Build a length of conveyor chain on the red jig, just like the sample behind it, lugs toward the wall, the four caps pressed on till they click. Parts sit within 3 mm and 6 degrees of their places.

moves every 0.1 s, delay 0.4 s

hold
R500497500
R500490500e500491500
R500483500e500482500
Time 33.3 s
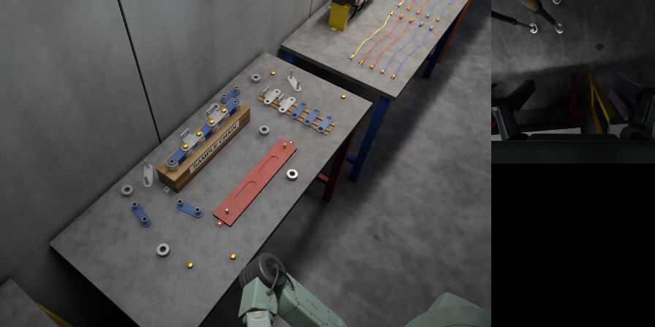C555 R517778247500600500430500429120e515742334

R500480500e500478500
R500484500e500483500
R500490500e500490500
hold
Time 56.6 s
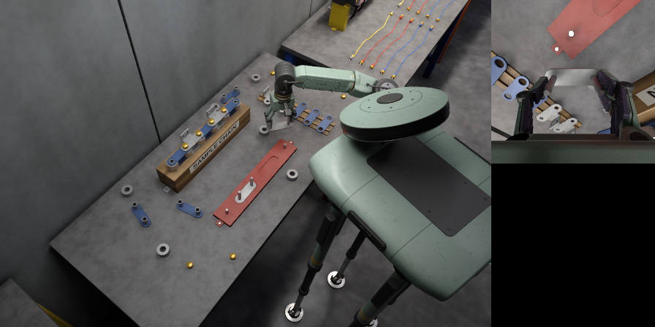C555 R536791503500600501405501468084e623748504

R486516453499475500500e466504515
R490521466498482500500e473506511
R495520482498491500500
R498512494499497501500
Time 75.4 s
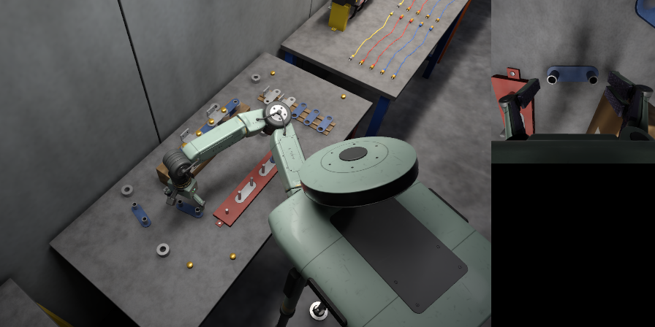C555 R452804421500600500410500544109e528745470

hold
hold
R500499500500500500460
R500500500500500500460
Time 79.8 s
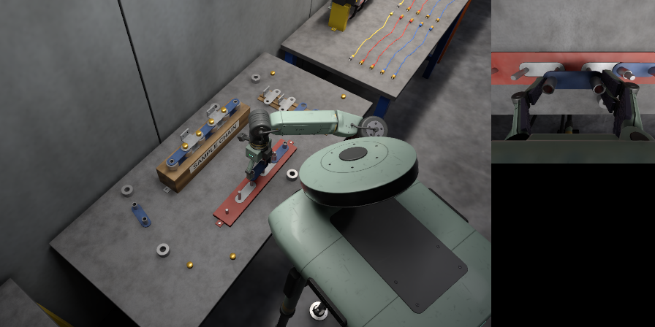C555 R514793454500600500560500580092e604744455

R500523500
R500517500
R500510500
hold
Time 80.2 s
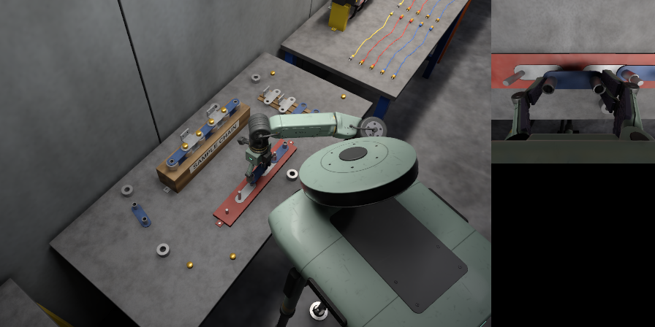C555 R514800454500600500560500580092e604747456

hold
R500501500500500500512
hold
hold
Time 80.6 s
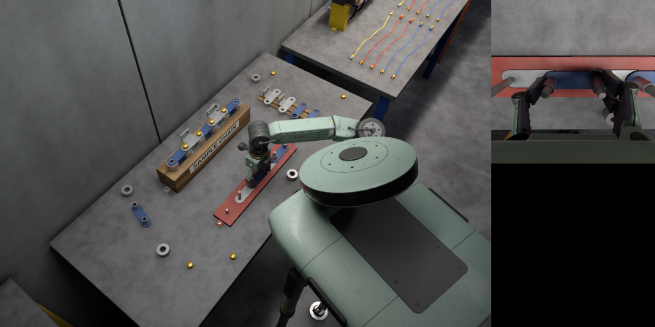C555 R514806454500600500560500580092e605749456

hold
hold
hold
R500498500
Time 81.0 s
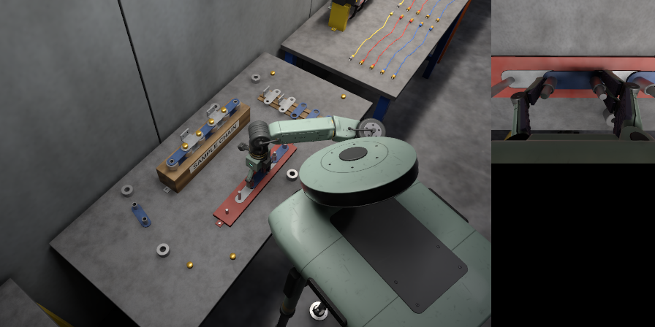C555 R514807454500600500560500580098e605749456

R500491500
R499482500
R495470497500498499500
R488463493500495499505
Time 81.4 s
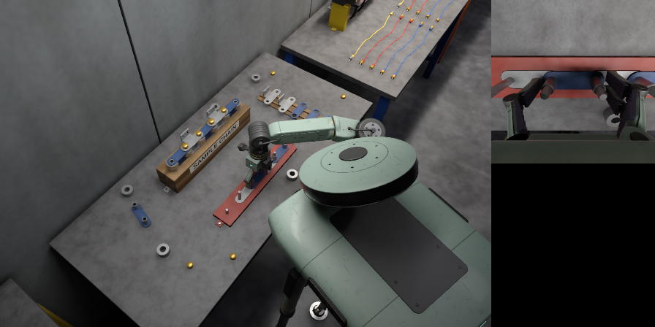C555 R514807454500600500560500580104e605749456

R474471485500490500500
R461484478500485500500
R454495474499483500500
R454500473499483500500e444495523
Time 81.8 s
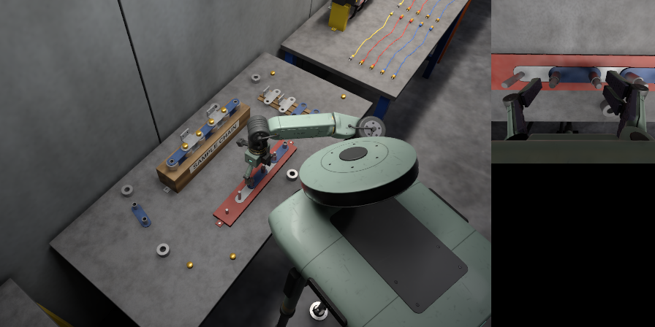C555 R512795452500600500558499582105e602743456

R453501472500482500500e436509527
R453502473500482501500e437512522
R453503473500483501500e438506514
R453503474500483501500e441499506
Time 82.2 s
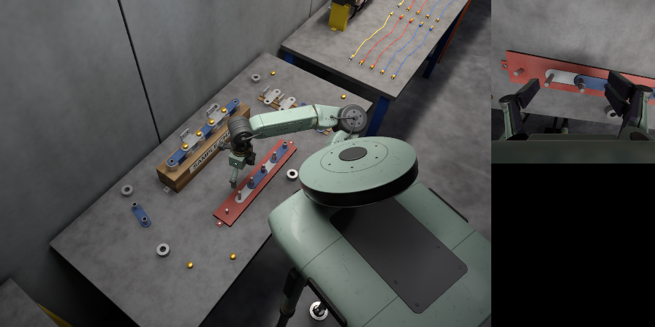C555 R495791442501600500538500593109e581738465

R453503473500483500500
R452503473500482501500
R453502473500482501500
R453502474499483501500
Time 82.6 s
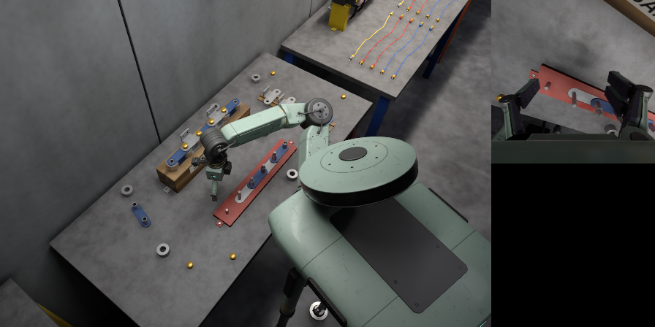C555 R475792431501600500513499599109e555740472

R452503477500483501500
R450503479500482501500
R449503482500482501500
R449503486500483501500
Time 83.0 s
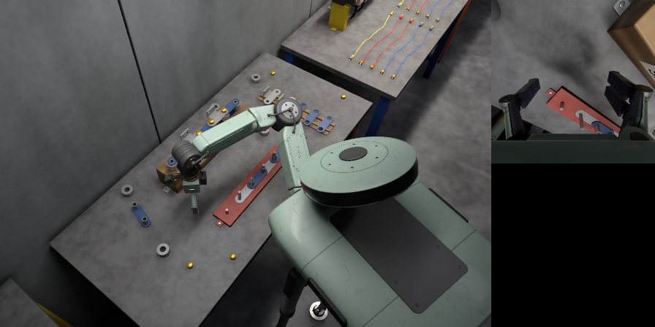C555 R455793420501600500488500599109e530740469

R447503494500483501500
R446503501500483501500
R448506508500483501500
R453510511500484501500
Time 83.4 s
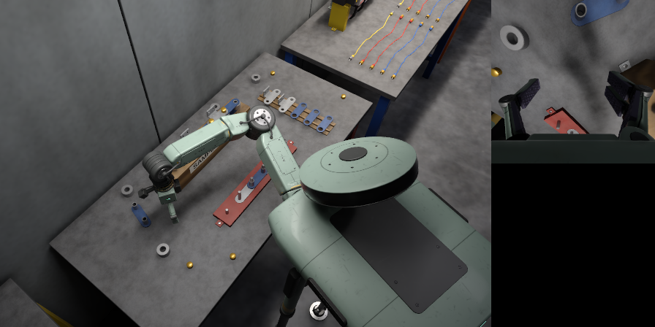C555 R434794412501600500463500593109e509742461

R467514511500489501500e482508487
R482516508500495502500
R493511505
hold
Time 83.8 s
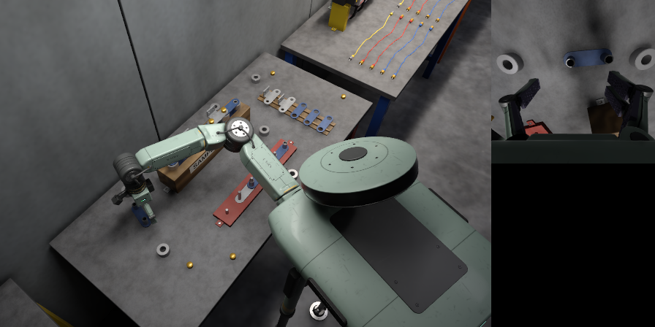C555 R413797413502600500441501581109e493748452

hold
hold
R500505501
R499511501
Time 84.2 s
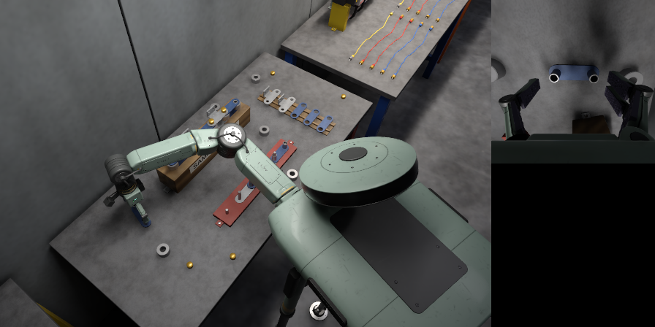C555 R408801415500600500438500578109e491749450

R499517501500501500500
R499520500
R500516500
R500511500
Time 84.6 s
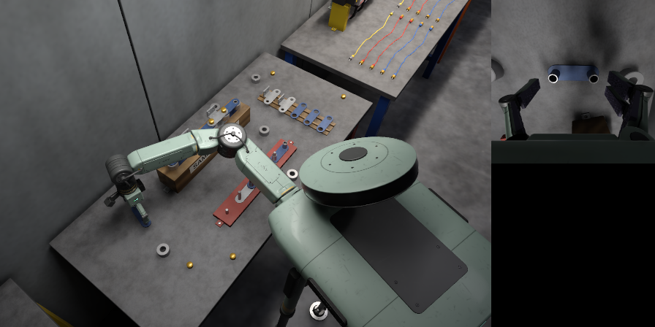C555 R408803415500600500438500578109e491750451

hold
R500502500
hold
R500500500501500500460
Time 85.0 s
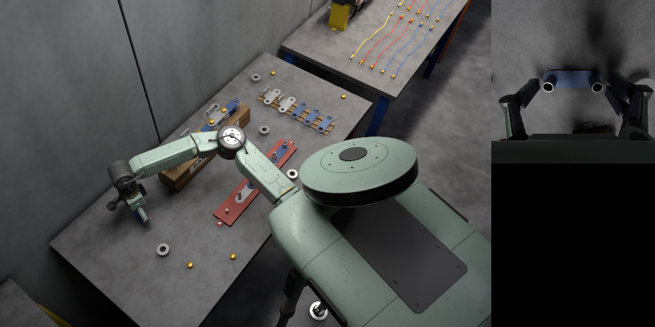C555 R408810415500600500439500579109e491753452

R500500500501500500460
R500500500500500500460
R500500500500500500460
R500500500500500500460
R500501500500500500460
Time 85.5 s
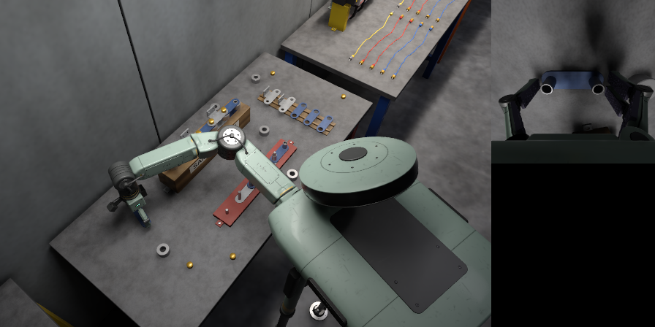C555 R408810415500600501439499579106e491753451

R500501500500500500490
R500501500500500500490
R500501500500500500490
hold
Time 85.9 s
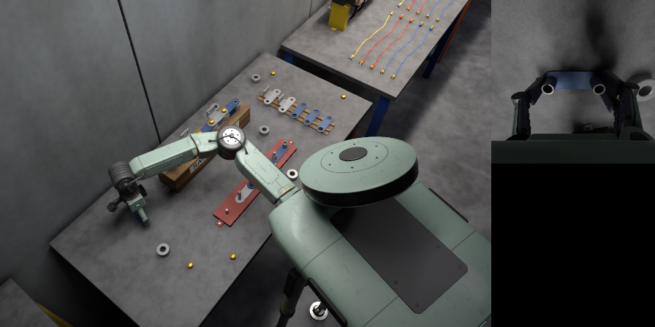C555 R408810415500600500439500579092e491753451

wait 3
R501491500
R505482500500502500500
R516475500500509500500
R529475500500516500500
R538480500500518500500
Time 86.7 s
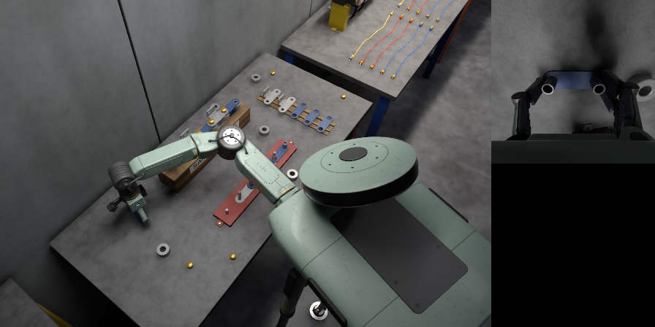C555 R408809415500600500439500579092e491753451

R543486500500519499500
R544490501500520499500
R544491501499520499500
R543492502499519499500e532500518
